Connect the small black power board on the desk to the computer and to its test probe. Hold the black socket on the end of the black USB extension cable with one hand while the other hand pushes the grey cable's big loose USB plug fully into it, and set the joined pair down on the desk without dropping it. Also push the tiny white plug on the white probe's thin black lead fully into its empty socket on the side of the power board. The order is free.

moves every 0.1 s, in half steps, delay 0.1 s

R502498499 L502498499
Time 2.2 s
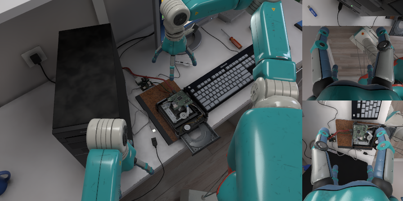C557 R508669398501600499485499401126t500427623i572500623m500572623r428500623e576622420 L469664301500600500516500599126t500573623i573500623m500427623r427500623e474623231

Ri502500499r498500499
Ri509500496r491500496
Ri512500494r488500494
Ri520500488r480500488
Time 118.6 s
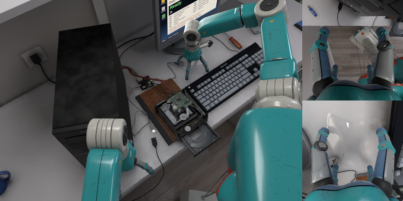C557 R532727440506600497459499409126t500427623i573500623m500573623r430500624e589641422 L469664302500600500516500599126t500573623i573500623m500427623r427500623e474623231

R499474498r497500499
hold
hold
hold
Re510514499
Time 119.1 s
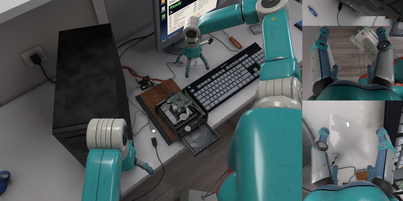C557 R531724440506600497459500409126t500428623i573500623m500573623r428500623e589637422 L469664302500600500516500599126t500573623i573500623m500427623r427500623e474623231

Re516530500
R503498500t500502500i498500500m500498500r502500500e517532499 Lt500498500i498500500m500502500r502500500
R500494497t500510500i489500500m500489500r510500500e512518498 L506500500501502502500t500490500i490500500m500510500r510500500
R496488493t500512500i488500500m500488500r512500500e504504499 L510500499501504502500t500488500i488500500m500512500r512500500
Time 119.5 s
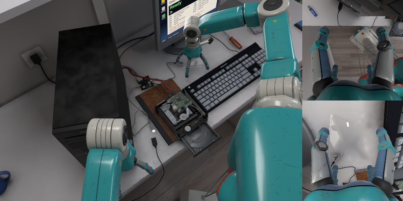C557 R531723440506600497459500409126t500428623i572500623m500572623r428500623e592642421 L470664302500600500516500599126t500572623i572500623m500428623r428500623e474623231

R491476489497502500500t500511500i489500500m500488500r511500500 L516502500501508504500t500489500i489500500m500511500r511500500
R488466486t500507500i489500500m500489500r511500500 L521506500502510506500t500492500i489500500m500511500r511500500
R482458479t500506500i489500500m500488500r511500500 L531510503505514509500t500494500i489500500m500511500r511500500
R475452471497502500500t500505500i489500500m500488500r511500500 L538512502505520512500t500495500i489500500m500511500r511500500
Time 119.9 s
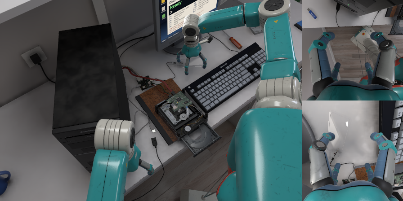C557 R530719438506600496459499409103t500441623i558500623m500558623r442500623e592641421 L472665302497600501521499598104t500559623i559500623m500441623r441500623e473624230

R469452463494502500500t500505500i489500500m500489500r511500500 L543516501505522512500t500495500i489500500m500511500r511500500
R464456457494504500500t500506500i488500500m500488500r512500500 L544516502505522512500t500494500i489500500m500511500r511500500
R459464451494504500500t500508500i488500500m500488500r512500500 L542518504506524513500t500492500i489500500m500511500r511500500
R455472447494504500500t500509500i488500500m500488500r512500500 L538520507506524513500t500492500i488500500m500512500r512500500
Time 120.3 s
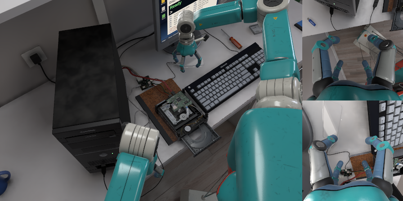C557 R523710430507600493457496410083t500448624i545500623m500544623r455500623e588636422 L481669302489599506536498593085t500552624i546500624m500454624r454500624e473624229

R455478444494504500500t500509500i488500500m500488500r512500500e461488504 L532524510506524513500t500491500i488500500m500512500r512500500
R454482442493504501500t500509500i488500500m500488500r512500500 L524524513504524515500t500491500i487500500m500513500r513500500
R453484438492504499500t500512500i494500500m500494500r506500500 L517526517504524515500t500489500i487500500m500513500r513500500
R451484436492504499500t500512500i494500500m500495500r506500500 L511530519506524513500t500488500i494500500m500506500r506500500
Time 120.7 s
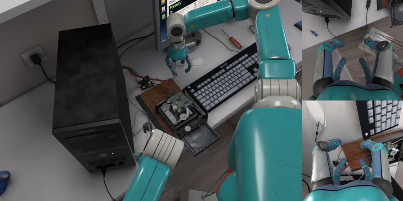C557 R512705417507599487454492412056t500460624i530500624m500529623r470500624e578637423 L488675305479597514554500584057t500540624i530500624m500470624r470500624e473626231

R450484438493504501500t500510499i498500499m500498499r502500499 L508530522506524513500t500487499i494500499m500506499r506500499
R450486438493504501500t500509497i484500495m500484495r516500495 L507530523506524513500t500492499
R453488438493504501500t500505500i499500500m500499500r501500500 L507530523506524513500t500491497i483500494m500517494r517500494
R457492440494504500500t500508498i488500496m500489496r512500496 L505532522506524513500t500496500i499500500m500501500r501500500
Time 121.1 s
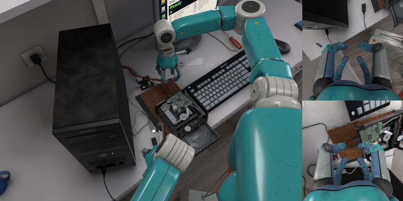C557 R502702404507598483452488413039t500472623i525500622m500524622r475500622e570646424 L489681310473594522567502574038t500527623i524500623m500476623r476500623e473629233

R461496439494504500500t500500501i506500502m500506502r494500502 L507532520506522513500t500493498i490500496m500510496r510500496
R464502439492504499500 L507530520506522513500t500502501i507500502m500493502r493500502
R470506439492504499500 L505530522506524513500t500501501i505500502m500495502r495500502
R470508439492506499500 L505530522506524513500t500501502
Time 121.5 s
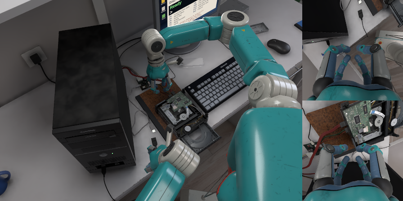C557 R492702389507597477449484416035t500475623i524500623m500523623r476500623e557657421 L490689315468589532580507560027t500523622i518500621m500482621r482500621e474633236

R472510440493506501500 L505530522506524513500
R472512440493504501500 L508530522504524515500t500499500
R472512440493504501500 L507530523506524516500
R472512442492504499500 L505530522507524515500
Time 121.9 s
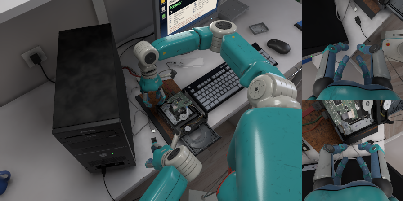C557 R487704378507596472446480418038t500474623i526500623m500525623r474500623e550662419 L491695320466585540587513547032t500523623i522500623m500478623r478500623e474636237

R477516448493506501500 L504530520506524513500
R483522455494506502500 L504530520506524513500
R487530463493506504500 L504528520506524513500
R490534472494506505500 L501526520506524513500
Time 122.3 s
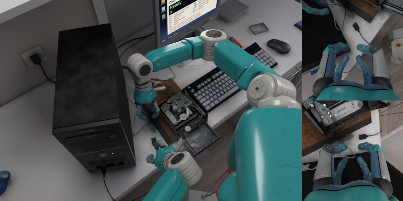C557 R482709366506594467443476421038t500474623i526500623m500525623r474500623e543668415 L492702325465579550593521532031t500523623i522500623m500478623r478500623e475641239

R497538481497506505500e508534491 L501524520506524513500
R501538486497506505500e514536491 L500522518506524513500
R502536493497504505500 L497520518506524513500
R502532496498502504500 L494518518506524513500
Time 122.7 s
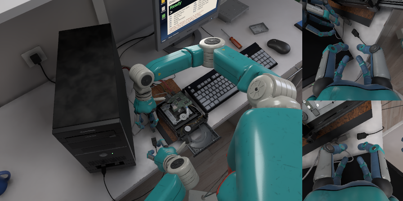C557 R480717361501593463440471425038t500474623i526500623m500525623r474500623e544675413 L492708330468574560594529516032t500523623i522500623m500478623r478500623e475644239

R503526497497502503500 L494518515504524515500
R504520499498502501500 L496518517504524515500
R504512502 L494518518506524513500
R504506502 L496518517506524513500
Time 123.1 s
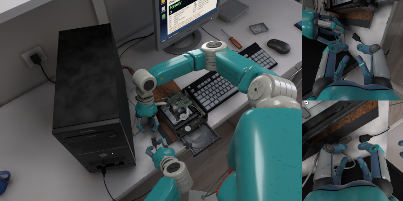C557 R480723361498592462440468427038t500474623i526500623m500525623r474500623e547678412 L490712334472568568592539500032t500523623i522500623m500478623r478500623e475647239

R503502500 L496518517506522513500
L496520517506522513500
L496518517506524513500
L496520517505522512500e504540489
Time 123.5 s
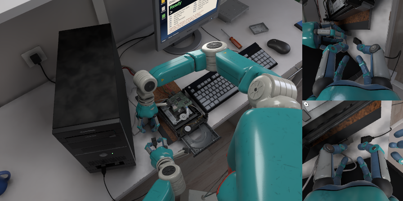C557 R481724361498592462440469427038t500474623i526500623m500525623r474500623e547678412 L489717338477562575587548486032t500523623i522500623m500478623r478500623e475651239

L497520515505518509500e506562482
L496520514505516509500e509566479
L496516511505514509500e508550485
L498512510504510507500e508534494
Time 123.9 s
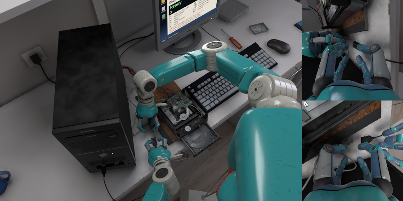C557 R481725361498592462440469427038t500474623i526500623m500525623r474500623e547678412 L488722342484558580580555476032t500523623i522500623m500478623r478500623e477662236

L500510506501506504500e506522498
L500506503501504502500e504512499
Le503506500
L501500502
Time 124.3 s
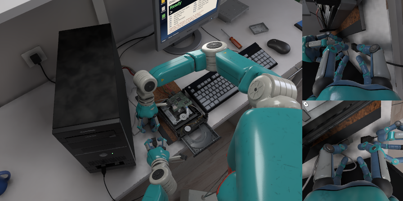C557 R480724361498592462440469427038t500474623i526500623m500525623r474500623e547678412 L487724343487556582576559472032t500523623i522500623m500478623r478500623e478667235

L501498502
hold
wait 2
L502496499
L502494499
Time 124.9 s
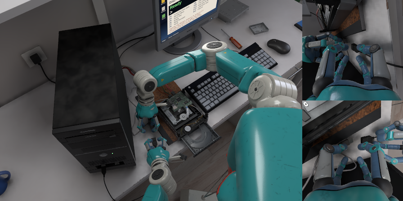C557 R481724361498592462440469427038t500474623i526500623m500525623r474500623e547678412 L487725343487556582576558472032t500523623i522500623m500478623r478500623e478667235

hold
hold
R501500502 L500496503497500500500t500499500i498500500m500502500r502500500
R501504502 L499496508t500497499i494500498m500506498r506500498e502496509
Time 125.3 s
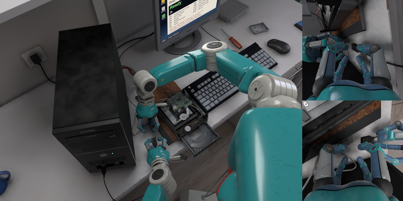C557 R481724361498592462440469427038t500474623i526500623m500525623r474500623e547678412 L488724343487556582576558472032t500523623i522500623m500478623r478500623e478667235

R501508502 L501500507496502501500t500487494i481500491m500519491r519500491e503500510
R500508500 L501504502494500500500t500496500i495500500m500505500r505500500
R500506500 L500506500494500500500t500499502
R500504500 L500508500t500502503i503500504m500497504r497500504
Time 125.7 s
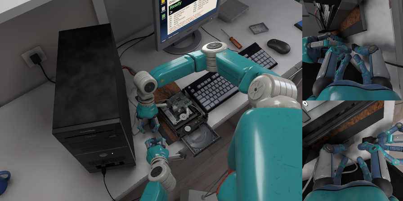C557 R480726361498592462440469427037t500474623i526500623m500525623r474500623e547679412 L487725344487559580576557470013t500515621i512500620m500489620r488500620e478665238

R500504497 L502508499497500500500t500498501i500500502m500500502r500500502
R498502494500500503500t500499501 L502508499494500500500t500497499i496500499m500504499r504500499
R494502492 L500504500t500490495i485500492m500515492r515500492
R491502489498500504500 L500502500t500498500i499500500m500501500r501500500
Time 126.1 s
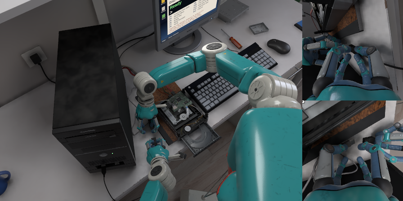C557 R480727361497593462440468426036t500476622i526500623m500525623r474500623e547679411 L487727344488562578576556468013t500514622i512500622m500488622r488500622e479664239

R488502486498500504500t500498502 Lt500497499i495500498m500505498r505500498
R488502486498500504500t500497502 Lt500494497i490500494m500511494r510500494
R491500489500500506500 Lt500489493i483500489m500517489r515500490
R492498491500500506500t500496501 Lt500494497i490500495m500511494r509500495
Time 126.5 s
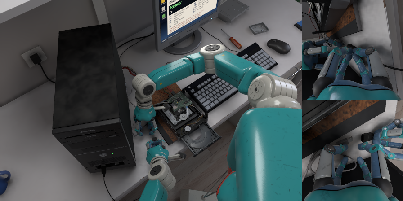C557 R478727358495592462441466427036t500476623i526500623m500525623r474500623e545680410 L487728344488562578577556468005t500510621i507500620m500492621r494500620e479665239

R494498492500500506500t500499500 Lt500499499i496500498m500506497r504500498
R493496495t500501499 Lt500499500i497500499m500505498r503500499
R497494497 Lt500501501i499500500m500502499r501500500
R502490499 Li499500500
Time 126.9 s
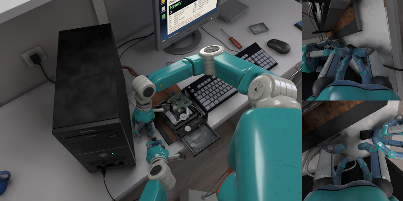C557 R476727357492592461442464427039t500473624i526500623m500525623r474500623e545681410 L487728344488562578576556468004t500509620i506500620m500492621r494500620e479665239

R504486502 Li499500500m500502499r500500501
R505484503500500497500 Li500500499m500501499r499500500
R504488502 Li501500500r499500501
R503494500
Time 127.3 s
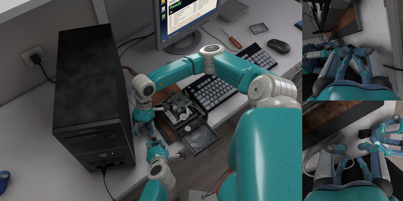C557 R476725357493592461442465427037t500474623i526500623m500525623r474500623e545680410 L487728344488562578576556468006t500510621i507500621m500491621r493500620e479665239

Lt500500501m500501500r499500501
hold
R503496500t500498500i502500500m500503500r498500500 L501496502t500501501m500501500r498500501
R504496502503492503500 L501488502t500505501i506500502m500496501r493500502
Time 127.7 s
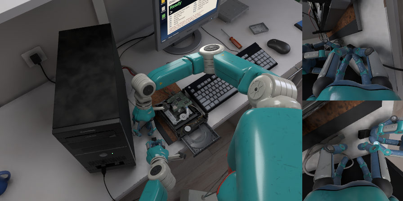C557 R477725357493592461442465427038t500474623i526500623m500525623r474500623e545680410 L487727344488562578576556468007t500510622i508500621m500491622r493500621e479665239

R508496504505482506500m500502500 L501480502t500514501i515500502m500486501r484500502
R511494504508472509500 L500482500499498498500t500518501i521500502m500480501r479500502
R512494505509468511500 L500488500497496500500t500515500i518500501m500482501r482500501
R512494508511462509500 L501492502497496500500
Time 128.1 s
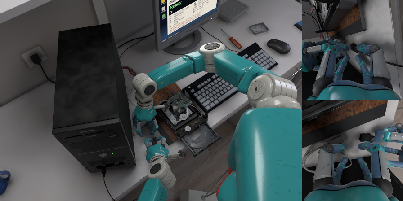C557 R478724358494593464456466417042t500472623i527500623m500528623r472500623e545679411 L487725344487562577577555468035t500525623i523500623m500477623r478500623e478662239

R509494508512458511500 L503494500500496500500
R506494508512454511500 L501496502497494500500
R506494508513450510500 L501498504
R504494507515446511500 L499498508497498500500
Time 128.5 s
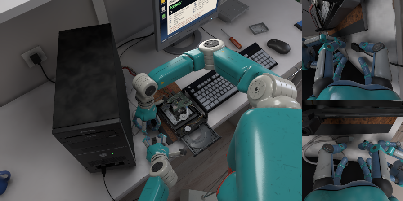C557 R480724360497596471488471405042t500472623i528500623m500528623r472500623e544676412 L487724345485564576578554470048t500530623i530500623m500469623r470500623e478662240

R501496507513444510500 L498498510
R498496507513442510500 L498498513
R496498508512440508500 L498500513
R495498507509440508500 L499500511
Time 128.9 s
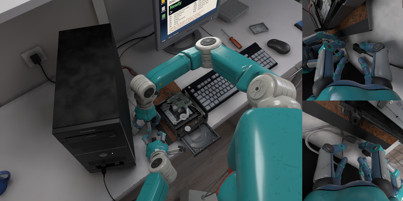C557 R480723362500598480531482407042t500472623i528500623m500528623r472500623e541673412 L486724347484564575579554470048t500530623i531500623m500469623r469500623e479661243

R495500507508442506500 L499498511t500496500i496500500m500504500r504500500
R498502507504446507500 L501500507t500493498i489500497m500511497r511500497
R498502507501448507500 L500502503t500497500i497500500m500504500r503500500
R498500507501450507500 L501502502t500499500i498500499m500503499r502500499
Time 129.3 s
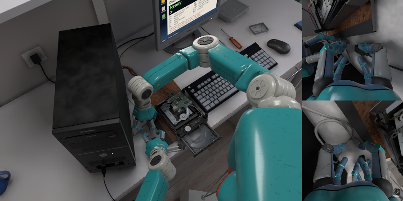C557 R479724364502599485571488431042t500472623i528500623m500528623r472500623e538671412 L486725349484564575579554470036t500525622i524500622m500476622r476500622e481661245

R500500506501454507500 L503502500t500492498i488500496m500512496r511500496
R502502506500460506500 L502502499t500498501i498500501m500502501r502500501
R502502506500464506500 L502502499t500497501i498500502m500502502r502500502
R502502506500470506500 L502500499t500504501i500500502m500500502r500500502
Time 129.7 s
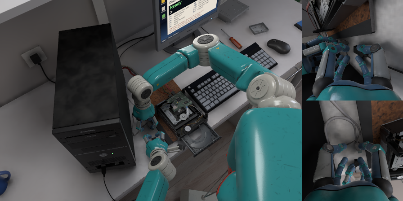C557 R478725365501599485590492456042t500472623i528500623m500528623r472500623e539670412 L486726349484564575579554470030t500523623i521500622m500479623r479500622e481662245

R502500506498476504500 Lt500499500r500500501
R503498503498486501500 Lt500487494i483500491m500517491r518500491
R502498499 Lt500477489i472500482m500528482r528500482
Lt500479489m500526483r528500482
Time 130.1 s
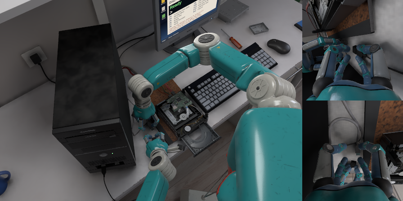C557 R479725366501599485594494467042t500472623i528500623m500528623r472500623e539669413 L486726349484564575579554470015t500521622i508500616m500493617r482500622e481662245

Lt500479489i484500490m500516490r528500483
Li486500492m500513492r528500482
hold
R502504499 L502498499500498500500r527500482
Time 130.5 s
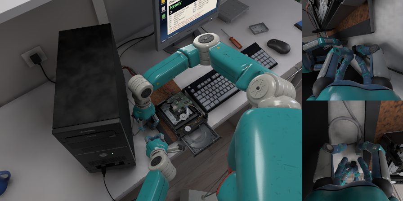C557 R479726366501599485594494467042t500472623i528500623m500528623r472500623e539669413 L486726349484564575579554470011t500520622i506500616m500495616r482500622e481662245

R502508499 L500498500500496500500t500481490i487500491m500512492r527500484
R502510499 L500498500500494500500
R500508500 L500496500501494502500t500482491i488500492m500511493r525500485
R500506497 L502498499500496500500
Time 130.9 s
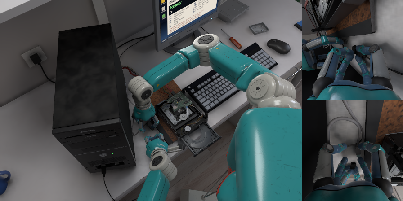C557 R478728365501599485594493467042t500472623i528500623m500528623r472500623e539670412 L486726349481564574580554473012t500520622i506500617m500495616r482500622e481663245

R500502494 L500498497500496500500
R501500492 L500498500500496500500
R498500488501498502500 L500498500500496500500
R500500484 L500498500500494500500
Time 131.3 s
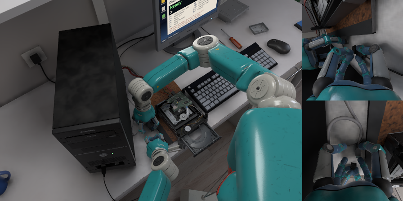C557 R478729364501599485594494467042t500472623i528500623m500528623r472500623e539671412 L486727349480564574580554475012t500520622i506500617m500495616r482500622e481664245

R500500482500498500500
R501500483
R503498485500498500500
R504498486500496500500
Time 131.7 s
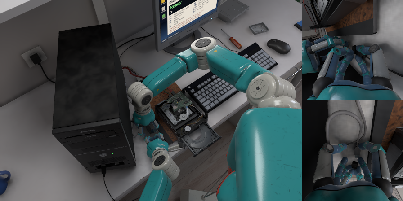C557 R478729361501599485595494468042t500472623i528500623m500528623r472500623e537672410 L485727349478564573581554477012t500520622i506500617m500495616r482500622e482665245

R502498490
R500498494
hold
hold
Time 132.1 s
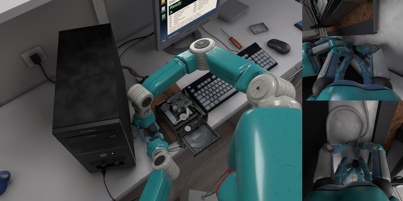C557 R479729359502599485595494470042t500472623i528500623m500528623r472500623e536673410 L485727349478564573581554477012t500520622i506500617m500495616r482500622e482665245

R503498500500498500500
R503498500501494502500
R503502500503488503500 Li489500492m500510493r525499485
R503502500505486503500 Lr525499485
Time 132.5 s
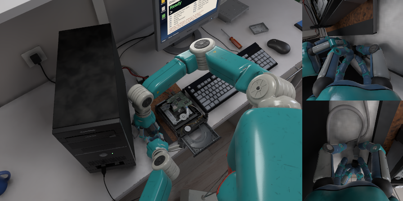C557 R479729359502599486596495472042t500472623i528500623m500528623r472500623e536673410 L485727349478564573581554477012t500520622i506500617m500495616r482500622e482665245

R504504502507486502500 Lr525499485
R506506500508488501500 Lr525499485
R506506500508492501500 Lr525499485
Lr525499485
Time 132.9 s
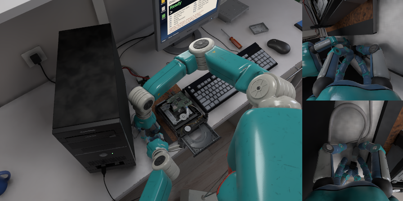C557 R479730359500600492598498481042t500472623i528500623m500528623r472500623e535672410 L485727349478564573581554477012t500520622i506500617m500495616r482500622e482665245

R506506500502498499500 Lr525498485
Lr525498485
Rt500499501 Lr525498485
R504504499 Lr525498485
R504500499500500503500 Lr525498485
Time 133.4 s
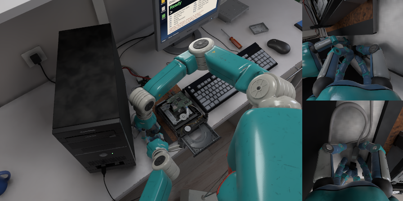C557 R479730359499600493599499483042t500473623i528500623m500528623r472500623e535672410 L485727349478564573581554477012t500520622i506500617m500495616r482500622e482665245

R504498499500498506500t500503501i497500500m500497500r503500500 Lr525498485
R506498500501498507500t500503500i495500499m500495499r505500499 Lr525498485
R507498499504496505500i497500500m500498500r503500500 Lr525498485
R509500498507496502500t500505499i495500499m500495499r505500499 Lr525498485
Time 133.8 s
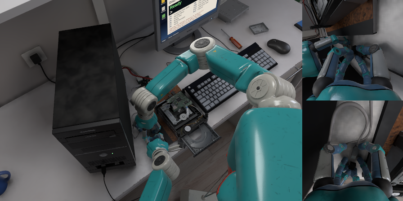C557 R479730359495600493599503484039t500473624i526500623m500526623r474500623e537672410 L485727349478564573581554477012t500520622i506500617m500495616r482500622e482665245

R507502496510498499500t500501499i500500501m500500501r499500500 Lr525498485
R507504496512500495500i501500500m500501500 Lr525498485
R505506496512500495500t500502500i498500500m500499500r501500500 L497496500i488500492r525498485
R504506499509504498500t500504499i495500498m500496499r504500499 Lr525498485
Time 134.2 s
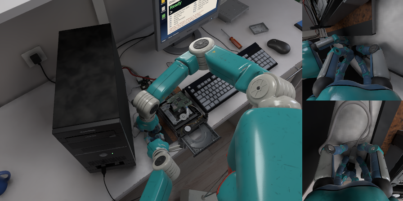C557 R480731359496600500599504485033t500476623i524500623m500523623r477500622e535672410 L486727349478564573581554477011t500520622i506500617m500496616r482500622e482665245

R504506502504508499500t500507498i490500496m500492497r509500497 Lr525498484
R502506506503512500500t500508497i488500495m500489496r511500496 Lm500510492r525498485
R502504509503512500500t500504499i494500498m500494498r506500498 Lr525498485
R502502509502514499500t500503499i492500497m500493498r508500498 Lr525498485
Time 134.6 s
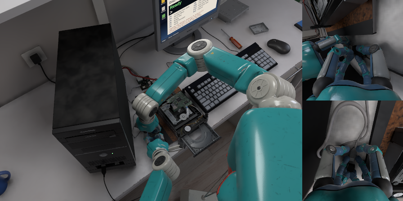C557 R481731360497600503598503480022t500482621i519500621m500517620r481500621e534673408 L485727349478564573581554477011t500520622i506500617m500496616r482500622e482665245

R501502510500514500500t500499500i495500498m500497499r505500499 Lr525498485
R499502508501514502500t500501500i492500497m500494498r508500498 Lr525498485
R501502507501512502500t500502499i491500496m500493497r509500497 Lr525498484
R502502506t500502499 Lr525498484
